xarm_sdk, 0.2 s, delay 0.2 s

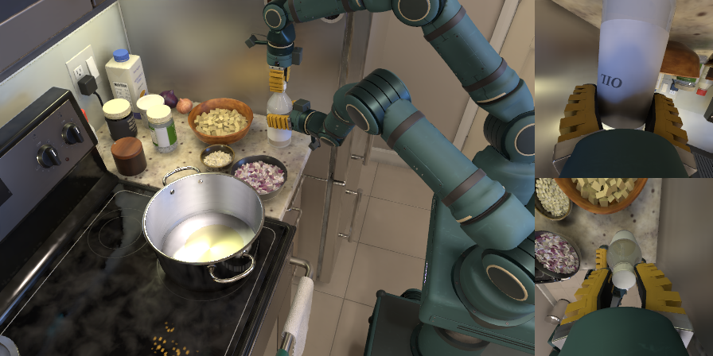R 638 -279 204, 1 0 -100, 4 -100 0, 29. L 631 -276 106, 88 -43 -22, 44 90 1, 63. Camera 319 724 866, 24 -67 -70, -94 -33 -1
right.set_servo_cartesian([637.9, -279.2, 203.7, -180.0, -0.3, 2.5])
right.set_gripper_position(280)
left.set_servo_cartesian([631.2, -276.4, 105.9, 178.4, 77.2, 152.2])
left.set_gripper_position(612)

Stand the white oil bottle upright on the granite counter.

right.set_gripper_position(510)
left.set_servo_cartesian([631.5, -276.3, 105.9, 178.6, 77.2, 152.5])
left.set_gripper_position(850)
